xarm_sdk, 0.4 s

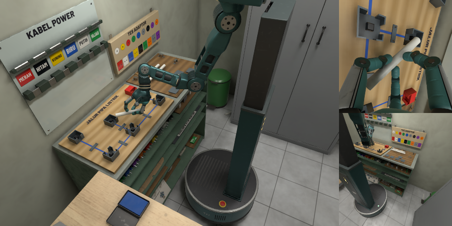R 468 264 953, 49 30 -82, 86 -34 38, 24, tips 0 -17 151, 22 13 152, -16 9 151. Base. Camera -208 988 1823, 38 -62 -68, -88 -47 -6
arm.set_servo_cartesian([468.0, 264.3, 952.6, 154.9, -25.2, 79.4])
arm.set_gripper_position(140)
arm.move_thumb(0.0, -16.6, 151.3)
arm.move_index(22.4, 12.9, 152.4)
arm.move_middle(-16.4, 9.5, 150.9)
base.move(0.0, 0.0, 0.0)

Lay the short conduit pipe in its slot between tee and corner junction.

arm.set_servo_cartesian([439.8, 378.4, 954.0, 152.7, -28.8, 116.5])
arm.set_gripper_position(54)
arm.move_thumb(0.0, -8.2, 147.5)
arm.move_index(22.6, 13.2, 152.5)
arm.move_middle(-8.2, 4.4, 146.9)
base.move(-0.1, 0.0, 0.0)
